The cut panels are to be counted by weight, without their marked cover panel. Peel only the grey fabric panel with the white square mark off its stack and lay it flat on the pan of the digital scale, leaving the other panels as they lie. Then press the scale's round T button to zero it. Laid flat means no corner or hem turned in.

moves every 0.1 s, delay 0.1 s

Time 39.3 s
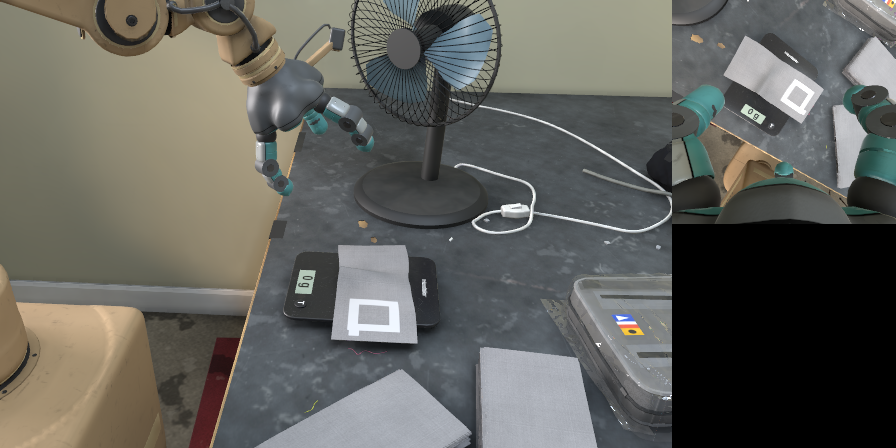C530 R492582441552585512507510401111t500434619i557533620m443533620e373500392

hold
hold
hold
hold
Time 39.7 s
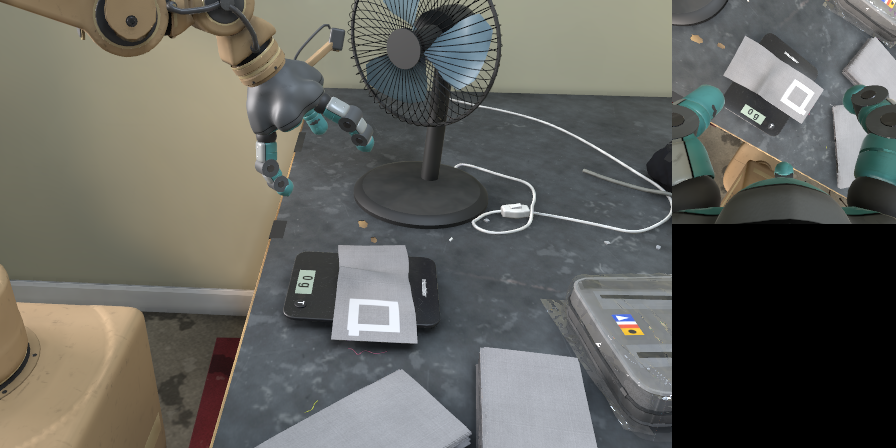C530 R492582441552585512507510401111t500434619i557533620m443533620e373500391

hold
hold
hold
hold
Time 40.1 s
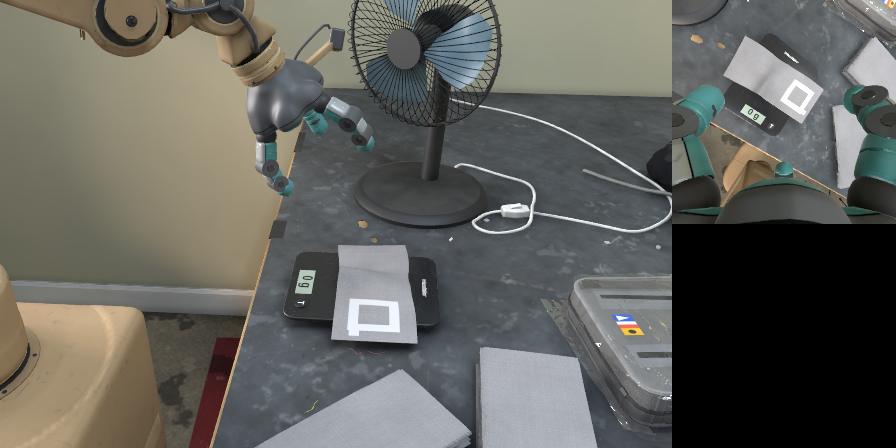C530 R492582441552585512507510401111t500434619i557533620m443533620e373500391

done
